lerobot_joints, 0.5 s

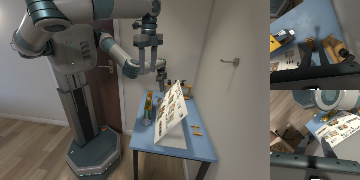R joints 110 5 -96 77 -70 90 -90, 623 65 1218, 0 1 -100, 33 94 1, 52. L joints 70 -19 96 109 -64 -77 -87, 499 507 879, 7 15 -99, -12 98 14, 26. Torso joints 806. Base. Camera 944 -422 1431, -56 68 -48, 78 63 -1
{"right_j1.pos": 109.9, "right_j2.pos": 5.0, "right_j3.pos": -96.1, "right_j4.pos": 76.6, "right_j5.pos": -69.9, "right_j6.pos": 90.2, "right_j7.pos": -90.3, "right_grip.pos": 41, "left_j1.pos": 70.3, "left_j2.pos": -18.7, "left_j3.pos": 95.9, "left_j4.pos": 109.3, "left_j5.pos": -63.7, "left_j6.pos": -76.6, "left_j7.pos": -86.9, "left_grip.pos": 20, "t1.pos": 806.0, "forward.pos": 0.0, "left.pos": 0.0, "turn_left.pos": 0.0}

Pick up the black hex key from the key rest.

{"right_j1.pos": 109.9, "right_j2.pos": 5.0, "right_j3.pos": -96.1, "right_j4.pos": 76.6, "right_j5.pos": -69.9, "right_j6.pos": 90.2, "right_j7.pos": -90.3, "right_grip.pos": 41, "left_j1.pos": 66.0, "left_j2.pos": -17.6, "left_j3.pos": 97.4, "left_j4.pos": 99.0, "left_j5.pos": -59.8, "left_j6.pos": -68.8, "left_j7.pos": -76.8, "left_grip.pos": 20, "t1.pos": 806.0, "forward.pos": -0.1, "left.pos": 0.0, "turn_left.pos": 0.0}
